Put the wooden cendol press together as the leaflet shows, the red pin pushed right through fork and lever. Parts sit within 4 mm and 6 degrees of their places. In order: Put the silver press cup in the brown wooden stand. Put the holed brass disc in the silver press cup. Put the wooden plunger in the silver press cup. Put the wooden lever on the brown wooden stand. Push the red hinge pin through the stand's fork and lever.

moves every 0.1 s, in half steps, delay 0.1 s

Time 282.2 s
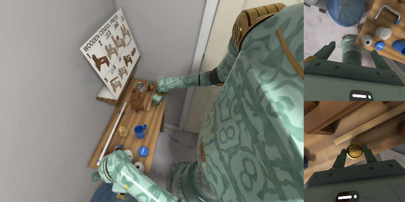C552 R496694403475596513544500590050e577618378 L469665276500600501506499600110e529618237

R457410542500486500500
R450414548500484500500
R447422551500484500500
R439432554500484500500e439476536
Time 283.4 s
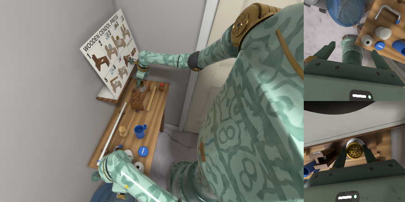C552 R470669426473596507523500597050e551607394 L469665276500600501506499600110e529618237

hold
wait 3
R502502500
R502506500
R500510500
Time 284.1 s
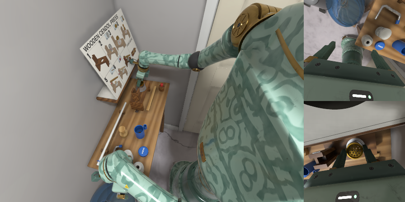C552 R470670426473596507523499597050e551607394 L469665276500600501506499600110e529618237

R500510500
R500510500
R502512500
R500512500
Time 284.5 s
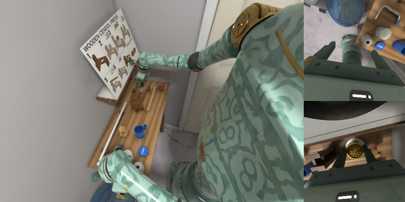C552 R470672426473596507523499597050e551607393 L469665276500600501506499600110e529618237

R500510498
R501508498
R502498500
hold
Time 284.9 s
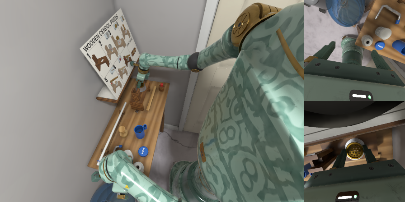C552 R470673426472596507523499597050e550607393 L469665276500600501506499600110e529618237

hold
R500500498
hold
hold
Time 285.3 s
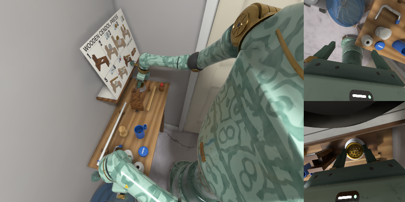C552 R470673426473596507523499597050e550607393 L469665276500600501506499600110e529618237

R502500500500500500511
hold
hold
hold
